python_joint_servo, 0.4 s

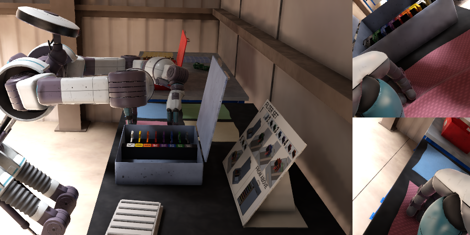R joints 139 35 -107 134 86 -39 10, 460 84 870, 0 0 -100, 0 100 0, 42, tips 21 26 153, 30 89 154, 6 89 154. L joints 113 50 -77 111 104 -65 -35, 651 77 870, -1 0 -100, 1 100 0, 39, tips 21 -29 153, 30 -88 154, 6 -89 154. Torso joints 306. Base. Camera 593 -1654 1535, 4 94 -34, 100 -3 3
right.servo_j([2.422, 0.618, -1.870, 2.337, 1.496, -0.685, 0.175])
right.gripper.move(0.042)
right.move_thumb(0.021, 0.026, 0.153)
right.move_index(0.030, 0.089, 0.154)
right.move_middle(0.006, 0.089, 0.154)
left.servo_j([1.971, 0.870, -1.350, 1.933, 1.822, -1.128, -0.603])
left.gripper.move(0.039)
left.move_thumb(0.021, -0.029, 0.153)
left.move_index(0.030, -0.088, 0.154)
left.move_middle(0.006, -0.089, 0.154)
torso.move(0.306)
base.move(0.000, 0.000, 0.000)

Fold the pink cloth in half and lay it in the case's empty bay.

right.servo_j([2.418, 0.617, -1.873, 2.334, 1.493, -0.684, 0.173])
right.gripper.move(0.000)
right.move_thumb(0.023, 0.053, 0.148)
right.move_index(0.029, 0.072, 0.152)
right.move_middle(0.006, 0.077, 0.152)
left.servo_j([1.965, 0.870, -1.352, 1.933, 1.819, -1.123, -0.605])
left.gripper.move(0.005)
left.move_thumb(0.022, -0.049, 0.149)
left.move_index(0.030, -0.073, 0.152)
left.move_middle(0.006, -0.080, 0.152)
